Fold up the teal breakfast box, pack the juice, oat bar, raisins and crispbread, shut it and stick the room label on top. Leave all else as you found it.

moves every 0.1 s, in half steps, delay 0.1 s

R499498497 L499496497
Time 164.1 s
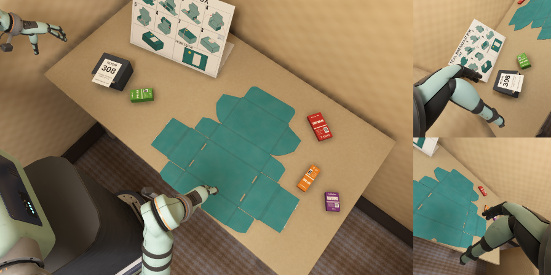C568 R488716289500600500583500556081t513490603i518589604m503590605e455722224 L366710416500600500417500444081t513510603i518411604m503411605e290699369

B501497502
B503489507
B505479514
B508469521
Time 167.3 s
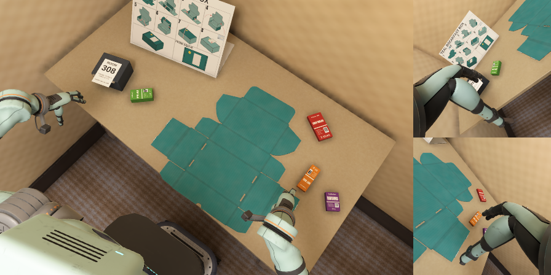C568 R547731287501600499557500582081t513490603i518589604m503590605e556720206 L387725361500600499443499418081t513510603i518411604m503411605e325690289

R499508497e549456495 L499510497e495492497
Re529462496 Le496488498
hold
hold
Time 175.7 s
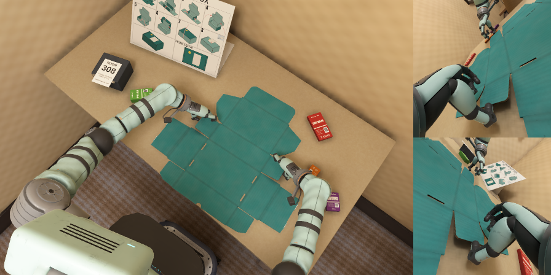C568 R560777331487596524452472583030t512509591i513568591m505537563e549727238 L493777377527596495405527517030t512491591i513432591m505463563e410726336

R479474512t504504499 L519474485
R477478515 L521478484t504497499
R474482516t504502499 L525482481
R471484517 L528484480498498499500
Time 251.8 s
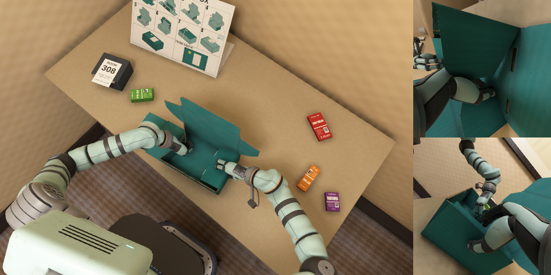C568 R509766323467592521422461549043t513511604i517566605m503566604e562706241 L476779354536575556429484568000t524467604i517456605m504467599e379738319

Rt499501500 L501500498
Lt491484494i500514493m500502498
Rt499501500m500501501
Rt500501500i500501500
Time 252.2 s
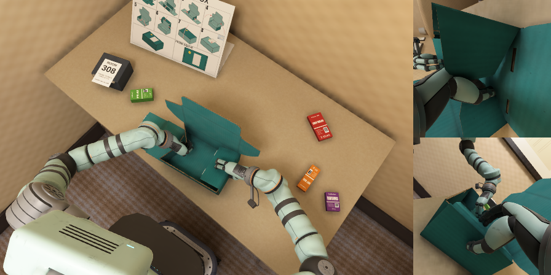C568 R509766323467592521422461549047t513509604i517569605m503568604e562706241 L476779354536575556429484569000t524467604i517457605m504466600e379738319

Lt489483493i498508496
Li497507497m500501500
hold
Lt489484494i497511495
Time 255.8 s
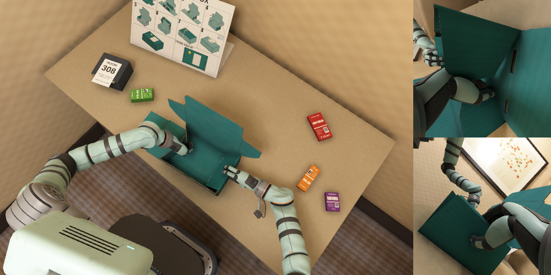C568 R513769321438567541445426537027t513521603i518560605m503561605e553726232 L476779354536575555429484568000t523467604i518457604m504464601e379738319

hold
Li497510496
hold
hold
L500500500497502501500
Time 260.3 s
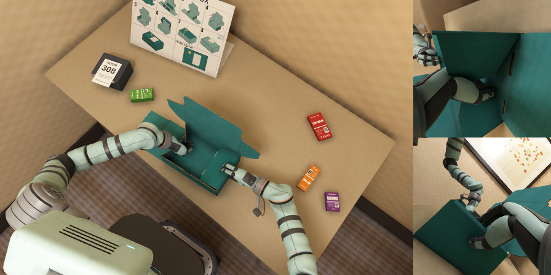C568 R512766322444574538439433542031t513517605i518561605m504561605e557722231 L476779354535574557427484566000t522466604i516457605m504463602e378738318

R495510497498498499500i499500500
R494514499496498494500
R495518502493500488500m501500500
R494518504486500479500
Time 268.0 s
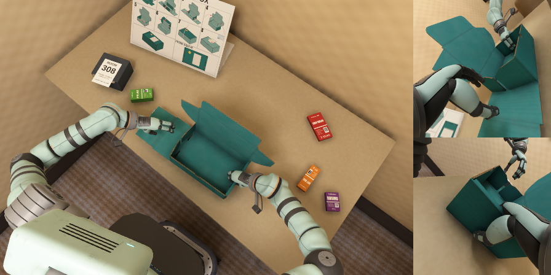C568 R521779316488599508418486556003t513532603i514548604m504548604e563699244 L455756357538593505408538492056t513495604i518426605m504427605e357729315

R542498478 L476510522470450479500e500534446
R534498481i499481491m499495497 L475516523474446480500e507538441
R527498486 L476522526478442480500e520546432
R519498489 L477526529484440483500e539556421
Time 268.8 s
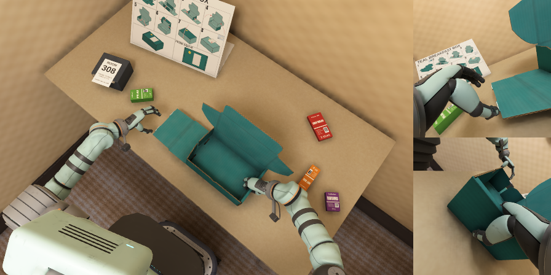C568 R533779311488599508419486556003t515532603i519548605m503548604e566699236 L445764370560579514464542417056t513495604i518427605m504427605e368747285

hold
Rt503528485m501493497
L498496499
R499496497503500504500 L505504509500502500500
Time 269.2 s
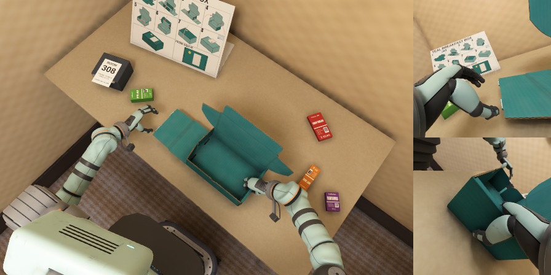C568 R533779311489599508419486556003t514532603i519548605m503548604e566699237 L444766372560578519474541412056t513495604i518427605m504427605e374750281

R502496496505500507500 L516520530499506502500
R502498496509500509500 L518532536498504504500
R502498496510500512500 L510536521496498503500
R503496495508500511500 L506534501496496503500
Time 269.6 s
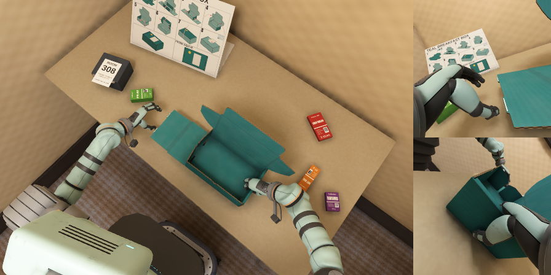C568 R533779311485598511419481556003t514532603i519548605m504548605e566702234 L446770377559579517472540413056t513495604i518427605m504427605e375750287

R501496494507500508500 L508526488
R500498496504500504500 L514518485
L521510481
L525502477
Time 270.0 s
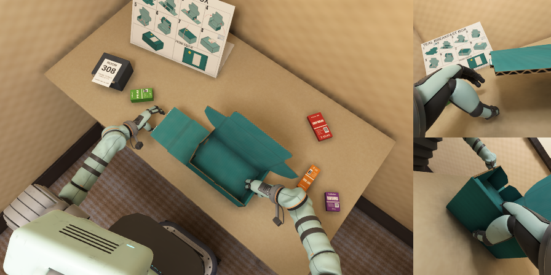C568 R534779310479596516420474555003t514532603i519548605m504548605e566705231 L449777376558580517473538412056t513495604i518427605m504427605e378751286

L527498478
R498498499500500500500 L526494479e518506487
R497500501497500496500 L524490478e505502494
R496500500495500493500 L521486479e502502496
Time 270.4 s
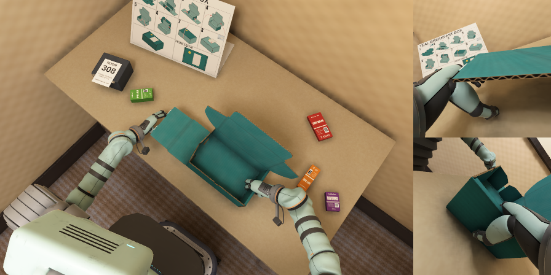C568 R534780310479597516421474555003t514532603i519548605m504548605e566705232 L455777371558580517473538412056t513495604i518427605m504427605e383753282

R495502502492500489500 L521482481e502502496
R494504504487500485500 L523478480e504502497
R491504505483500480500 L529476478e506502496
R491506505483500480500 L531472478t500500501e505500498
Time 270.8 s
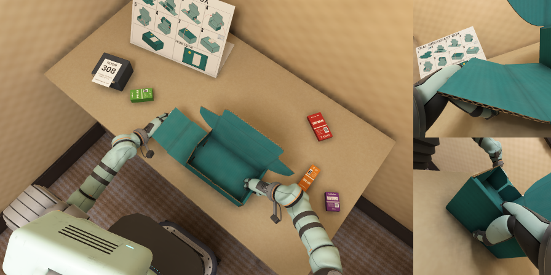C568 R533780311487599509419484556003t514532604i519547605m504548604e566700236 L459774367558580516473538412056t513495604i518427605m504427605e383753281

R492506503487500482500 L532470476503504499500e500500504
R494506504489500486500 L535468470506508496500t500499501e492498507
R495506502491500491500 L540470464512512495500e494498504
R496506500495500493500 L546472460516516495500e501500498
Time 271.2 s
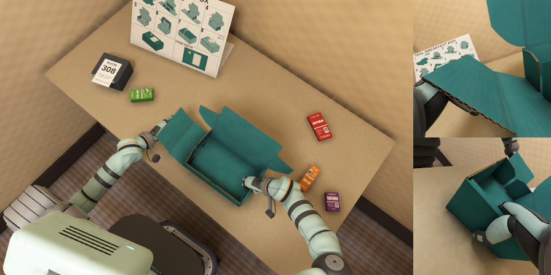C568 R533780311500600499418501557003t514531604i519547604m504547604e565693244 L467768361560579517471541413056t513495605i518427605m504427605e383753282

L549476460521518502500e504502502
Ri498484492m500495498 L549480460529520505500e504502502
L544482461538520503500i500503500m500501500e501500498
L536486469541524503500t500495500i500506501m500503500
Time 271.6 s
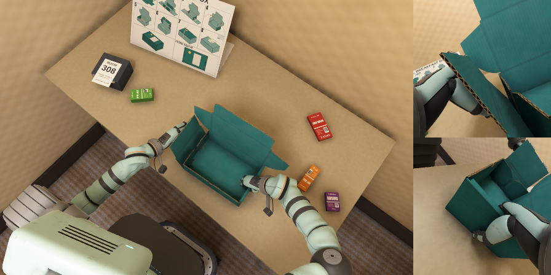C568 R532780311503600497418505557003t513531604i518547604m504547604e565691246 L477763353562576521460554426055t513494605i518426605m504427605e384753281

Rt505530484i501485493m500494498 L529492478535532502500t501490499i500509500m500504499
L521496486526542502500t500501499i500498500m500499500
L514498489518548504500i501496500
L511500492514550507500i502495500
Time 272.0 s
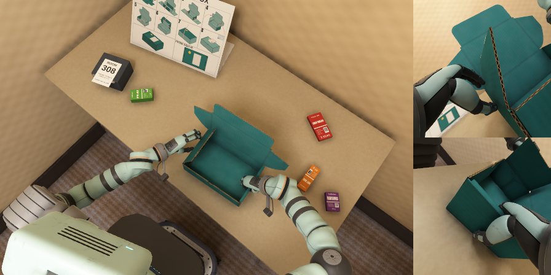C568 R532780311503600497418505557003t513531604i517547604m504548604e565691246 L484761347567570526445570455045t513488605i516430605m504430605e377749293

L512500495512550508500t500504500
R500504500 L511500496509550509500i503499500
R500504500501500503500 L510500498507552508500t502501500i503501500
R501502498503500504500 L511500501506552510500
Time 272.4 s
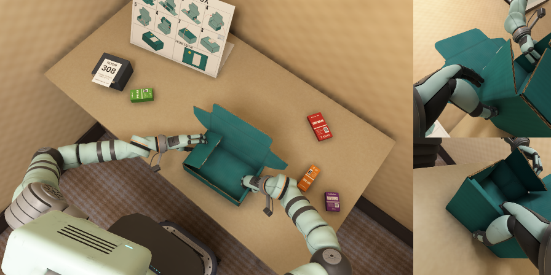C568 R532780311503600497418505557003t513531604i518547604m504548604e565691246 L487761345570571508430570486057t511495604i517424605m504427605e371729325

R501502498503500504500 L511500501505550512500i501503500
R501502498503500504500 L509500500505550513500t501498501
R501500498503500504500 L510500498506552514500t501498501i500503500
R501500498503500504500 L511502496507552517500t500499500
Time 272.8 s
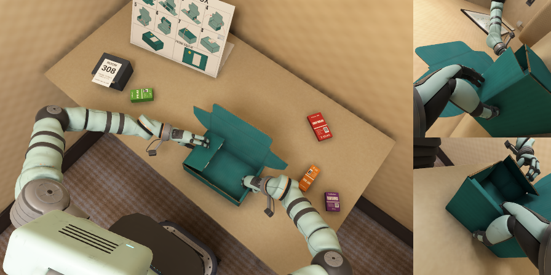C568 R532780311501600498418502557003t513532604i518547604m504548604e565692244 L488762345563576486426565517057t513496604i519425605m504427605e384705347

R501498498504500504500 L512504495508550520500i500503501
R501498498504500504500 L512510493512542526500
R501498498503500504500 L514516489518530536500i499501500
R501496498503500504500 L515522487526518542500i499500500m500501500
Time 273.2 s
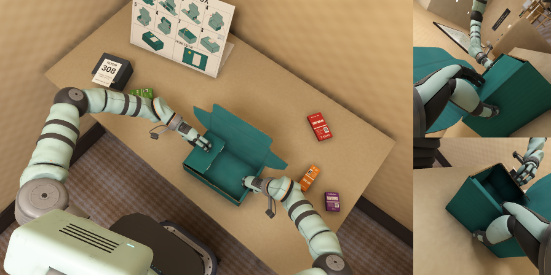C568 R532780311498600501418498557003t513532604i518548604m504548605e566694242 L489764345544585472428552546055t513495604i519428606m504426605e401693353

R501496498504500504500 L512524488531508542500
L509520491526504533500
R499496497 L505508494513502518500
R499496497501500503500
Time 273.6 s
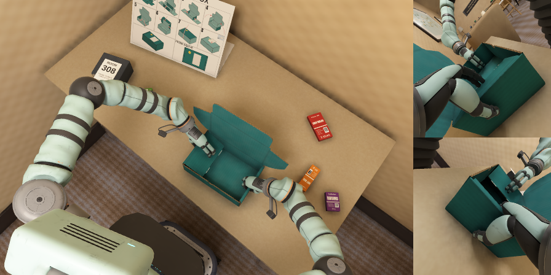C568 R533780311496600502418495557003t513532604i518548605m504548605e566695241 L491770344516598487422521560056t513495604i518427606m504427605e416681353

Lt499499500
hold
L500506496500498500500t500494500i500499499
L501518494500492500500i500499500
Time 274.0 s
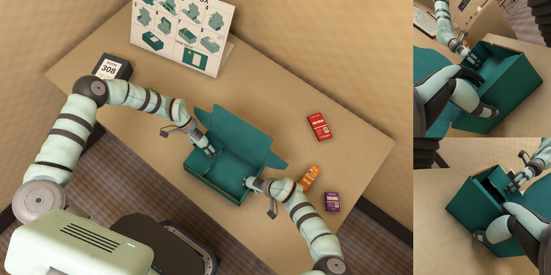C568 R533780311496600502418495557003t513532604i518548605m504548605e566695241 L491770344514598489422518560056t513495604i518427606m503427605e418680353

L502524492504490502500i500503500m500502500
L502520492505494507500t500492500i500505500m500503500
L503516495506498510500
L502512496506500510500t501489500i500505500m500503500
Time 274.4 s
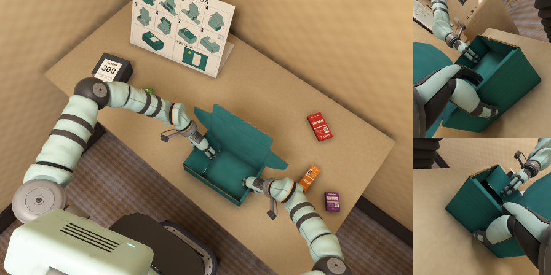C568 R533780311496600502418495557003t513532604i518548605m504548605e566695240 L491774343512599492419514556053t512494604i518428605m504428605e419682353

L499510497506500510500t501487500i500504500m500503500
L498506499506500510500t501487499i500505500m500504500
L496504498505500507500t501486499i500506500m500504500
Rt504529483i499484492 L496504498t501486498i500507499m500505499
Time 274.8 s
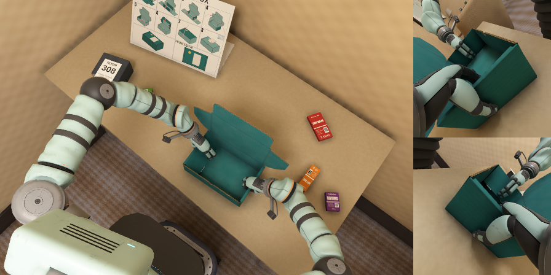C568 R533780311496600502418495557003t513532604i518548605m504548605e566695241 L490776344504600497418505557046t513490604i518432605m504431605e423679351

L496502498t501485498i500508499m500505499
L496502500t501484498i500509499m500505499
L496500500t501484497i500509499m500505499
L494500499t501484497i499509499m500505500
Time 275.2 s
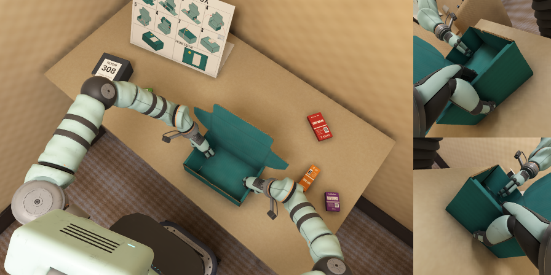C568 R533780311495600502418495557003t512532603i514547604m503548605e566695241 L489777345502600498418503557034t513484604i518437605m504436604e424679351

L494500499t501483496i499509498m500505499
L494498499t502483496i500509498m500505500
L494498499t502483496i500510498m500505500
L493498501t502483495i500512497m500506499
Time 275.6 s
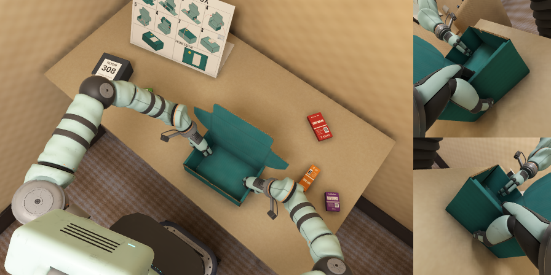C568 R533780311495600502418495557003t512532603i514547604m503548605e566695240 L488777345503600498418503557024t513477603i517442605m504441604e422679352

L493498501t502482494i499513496m500507498
Lt502481494i499515496m500508498
Lt502480493i500516495m500509497
Rt504529484
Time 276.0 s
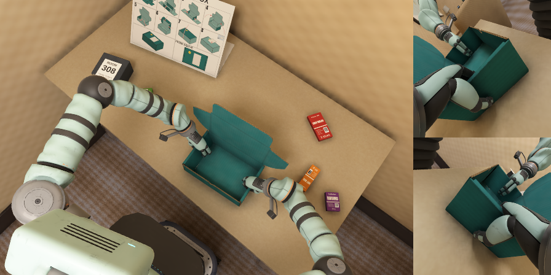C568 R533780311495600502418495557003t512532603i514548604m503548605e566695241 L487777346503600498418504557021t513475603i517442605m503441605e422679352

Lt502479492i500517495m500509497
Lt503478492
Lt503477491i499518494m501510497
L497500501499502497500
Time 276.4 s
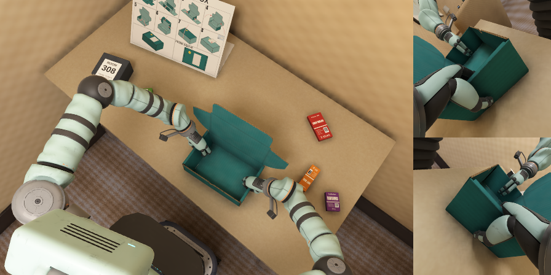C568 R533780311495600502418495557003t512532603i514548604m503548605e566695241 L487777346503600498418504557020t513475603i518443605m503442604e421679352

L495500502495502493500t503474489i499519493m500511496
L492500503491500487500t503474489
L493498501487500480500
L496494498486500479500t503478490i499513495m500506498
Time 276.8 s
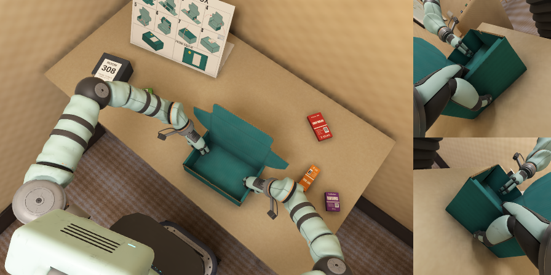C568 R533780311495600502418495557003t512532603i514547604m503548605e566695241 L486777347508600494418510557005t513468602i518451603m503449602e417682353

L498494499487500480500m501505499
L499494497490500484500
L502496496494500490500i499514494m501506498
L502496496
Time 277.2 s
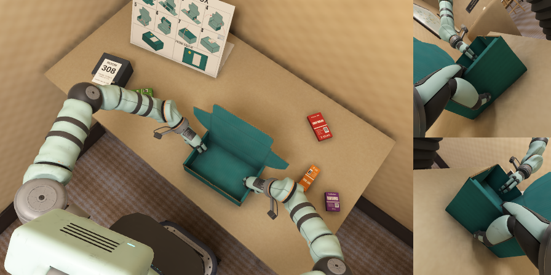C568 R533780311495600502418495557003t511532603i514547604m503548605e566695240 L486777347521597485421526555004t513468602i518451604m504450603e410689353

hold
hold
L503496495505500509500t502480491i498510496
L503498495513500520500t501484494i498508497m500504498
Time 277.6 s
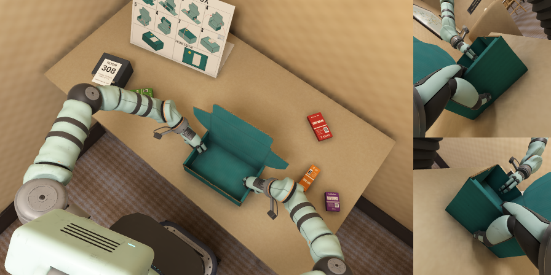C568 R533780311495600502418495557003t511532603i514547604m503548605e566695240 L486777347520597486420525555004t514468602i519451604m504451603e410690353

L502500496514500521500t501487495i498507497m500503498
L499504497513500518500t501490496i499506497
L496510498509500513500t501492497i499506498
L495516502506500510500t501494498i499505498m499503499
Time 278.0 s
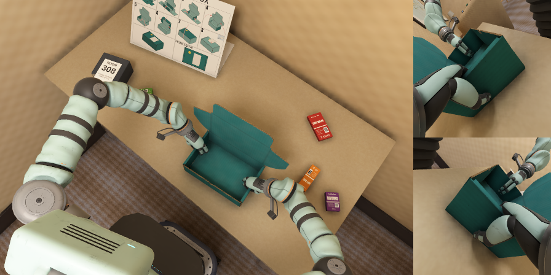C568 R533780311495600502418495557003t511532603i514547604m503548605e566695241 L486778347506600496418507557004t513467602i518450604m504450603e417682353

L495520502505500507500t501495499i499505499
L495520502t500496499
L495516502501500503500i500505499
Rt504529484i502483492m500493496 Lt501492497i500506498m500502500
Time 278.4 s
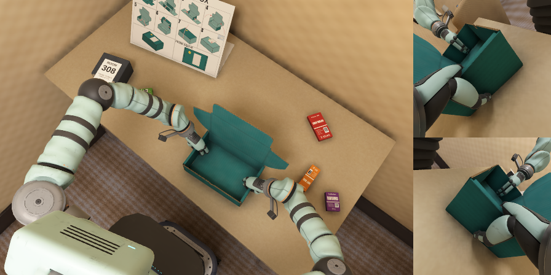C568 R533780311495600502418495557003t511532603i514547604m503548605e566695241 L486780347502600499418503557005t513468602i517450604m503450603e421682352

L492512503
Ri501484493
Rt501523490i498490496m500495498 Lt500494499i500504499
R498494499t500508497i496496498m500498499 Lt500498500i500502500m500501500
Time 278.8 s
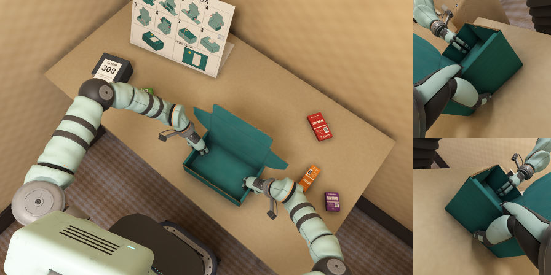C568 R533780311496600503418495557003t512532603i523547604m503548604e566695241 L486780347502600499418502557005t513467602i517450604m503449604e421681352

R498492499t499500500i496501500m500501500 L494508504t500501500i500499500m500500499
R498490499t500499500i498501500m500501500 L495504502t500502500m500499500
R498488499t500499500i499502500m500502500 L495500502t500502500i500499500m500498500
R500484500t500499499i500502500m500503500 L495494502500500500500t500503500i500498500m500498500
